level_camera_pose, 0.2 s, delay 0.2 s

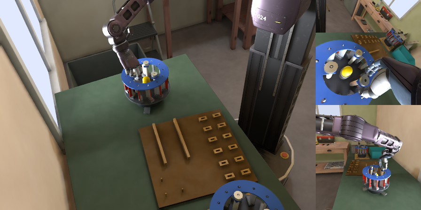R -171 815 947, -9 99 11, 64 14 -76, 39, tips 13 14 105, 20 65 105, 5 65 105, -8 34 55, -18 32 50. Base. Camera 1853, -6 73 68, 100 9 0
R457704487491599511564514424039t500500500i500500500m500500500r500500500l500500500 B500500500

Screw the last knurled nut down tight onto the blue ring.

R457705487487599505593514466039m500501500l501500499
